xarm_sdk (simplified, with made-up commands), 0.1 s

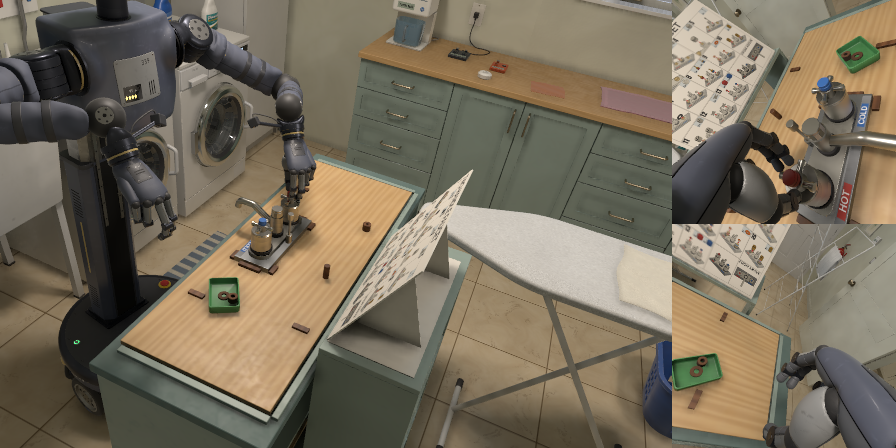R 492 -286 1104, 0 0 -100, 100 -9 0, 50, tips 15 15 124, 24 79 126, 6 79 125, -10 40 66, -21 39 60. L 506 158 984, 0 0 -100, -84 54 0, 27, tips 15 -26 124, 24 -68 125, 7 -68 125, -10 -41 62, -21 -39 56. Base. Camera 1205 -856 1774, -39 72 -58, 83 55 12
right.set_servo_cartesian([492.0, -285.8, 1104.2, 179.8, 0.0, 84.5])
right.set_gripper_position(439)
right.move_thumb(14.7, 14.5, 124.0)
right.move_index(23.8, 79.1, 125.7)
right.move_middle(6.1, 79.2, 125.2)
right.move_ring(-10.0, 40.3, 65.8)
right.move_little(-21.1, 39.4, 59.6)
left.set_servo_cartesian([506.2, 158.0, 984.2, -179.9, 0.1, -122.6])
left.set_gripper_position(242)
left.move_thumb(15.0, -25.6, 124.0)
left.move_index(23.7, -67.5, 125.4)
left.move_middle(6.6, -68.3, 125.2)
left.move_ring(-9.7, -41.2, 61.7)
left.move_little(-21.2, -39.1, 55.8)
base.move(0.0, 0.0, 0.0)

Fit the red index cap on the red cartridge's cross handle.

right.set_servo_cartesian([492.2, -285.9, 1104.1, 179.8, 0.0, 84.5])
right.set_gripper_position(438)
right.move_little(-20.8, 39.4, 59.7)
left.set_servo_cartesian([505.4, 158.3, 995.1, -179.9, 0.1, -122.6])
left.set_gripper_position(390)
left.move_thumb(15.0, -14.6, 124.0)
left.move_index(23.7, -79.5, 125.4)
left.move_middle(6.6, -79.3, 125.2)
left.move_ring(-9.7, -41.2, 63.7)
left.move_little(-21.2, -39.1, 57.8)
base.move(0.2, 0.0, 0.0)
